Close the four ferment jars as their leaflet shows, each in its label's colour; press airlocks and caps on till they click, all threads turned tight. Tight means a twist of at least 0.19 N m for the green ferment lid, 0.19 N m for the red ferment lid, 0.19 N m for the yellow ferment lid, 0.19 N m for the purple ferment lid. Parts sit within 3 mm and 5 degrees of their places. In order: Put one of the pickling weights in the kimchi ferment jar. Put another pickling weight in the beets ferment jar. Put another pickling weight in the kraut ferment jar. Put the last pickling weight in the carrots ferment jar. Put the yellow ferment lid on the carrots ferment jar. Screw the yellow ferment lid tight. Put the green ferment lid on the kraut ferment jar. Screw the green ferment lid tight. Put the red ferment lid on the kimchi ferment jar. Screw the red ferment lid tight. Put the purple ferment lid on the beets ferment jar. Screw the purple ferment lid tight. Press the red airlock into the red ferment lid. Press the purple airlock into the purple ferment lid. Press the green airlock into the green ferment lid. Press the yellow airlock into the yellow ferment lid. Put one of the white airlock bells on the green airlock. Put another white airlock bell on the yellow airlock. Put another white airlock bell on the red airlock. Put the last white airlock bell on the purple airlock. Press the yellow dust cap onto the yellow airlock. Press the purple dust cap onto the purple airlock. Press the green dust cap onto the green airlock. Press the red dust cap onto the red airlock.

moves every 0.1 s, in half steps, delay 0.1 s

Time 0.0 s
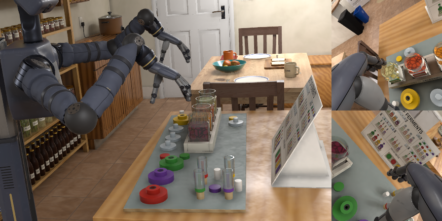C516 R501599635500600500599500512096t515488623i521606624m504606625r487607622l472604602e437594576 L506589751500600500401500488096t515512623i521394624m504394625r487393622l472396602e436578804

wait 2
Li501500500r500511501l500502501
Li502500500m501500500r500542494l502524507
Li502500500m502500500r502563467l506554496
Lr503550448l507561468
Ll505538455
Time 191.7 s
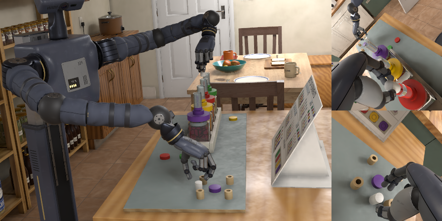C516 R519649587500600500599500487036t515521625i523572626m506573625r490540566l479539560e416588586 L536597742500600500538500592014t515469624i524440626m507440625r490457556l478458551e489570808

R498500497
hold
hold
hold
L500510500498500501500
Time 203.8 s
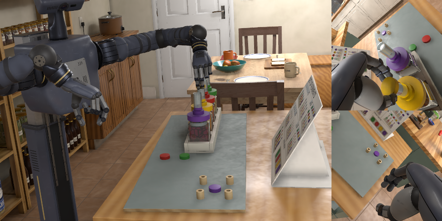C516 R445595573500600500600500509032t515523625i524571626m507571626r490540566l479540559e346571574 L531607711506600496505503600029t514477624i524433625m506432625r490457556l478458551e492570805

Lt500501500i500499500m500499500
L500500500t500502500i499498500m500498500
L500498500t500503500i499497500m500497500
L500488500t500504500i499496500m500496500
L500474500t500508500i500489500m500490500r500502503l500502504
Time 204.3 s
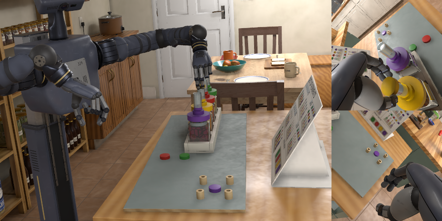C516 R445595573500600500600500509032t515523625i524571626m507571626r490540566l479540559e346571574 L531607712506600496505503600036t514481624i523430625m506429625r490457556l478458551e492570804

L500458500t500506500i500491500m500492500r500501503l500501503
L500446500t501503500i500495500r500502507l501502506
L500454500i500499500m501499500r500500504l501500503
L498470501r500500504l500500503
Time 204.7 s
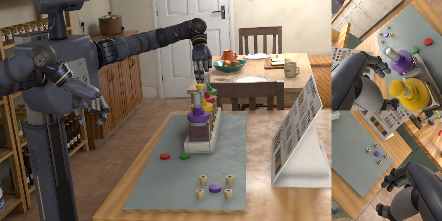C516 R445595573500600500600500509032t515523625i524571626m507571626r490540566l479540559e346571574 L531598712506600496505504600051t515487624i523421626m506421625r490459562l478460556e493569803

L498486501t500499500r500500502l500500502
Lr500500502
hold
Lr500501501l501500501
Lr500501501
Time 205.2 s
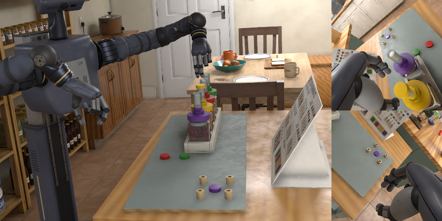C516 R445595573500600500600500509032t515523625i524571626m507571626r490540566l479540559e346571574 L531595712506600496505503600050t515486624i523421626m507421625r490459565l478460558e493568803

B500500506
Lr500500501 B500500518
B500500532
R502498503 L501500504 B500500544
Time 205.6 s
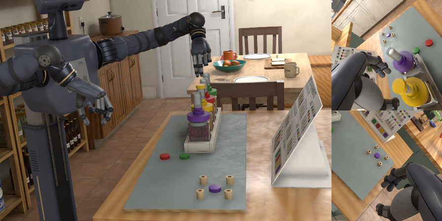C516 R451595575500600500599500514032t515523625i524571626m507571626r490540566l479540559e352571572 L530595718506600497500503600050t515486624i523421626m507421625r490460566l479460559e489568808

R504498505 B500500554
B499500563
R501500502 L500500503 B499500570
B500500574
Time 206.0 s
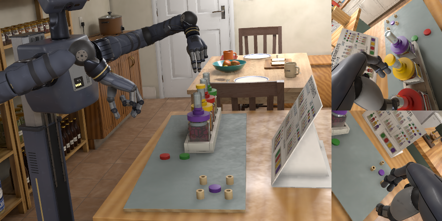C516 R475595590500600500595500532032t515523625i524571626m507571626r490540566l479540559e378571568 L526595745507600498481503598050t515486624i523421626m507421625r490459566l479460559e469568825

B500500576
B499500576
R500500500 B499500574
B500500569
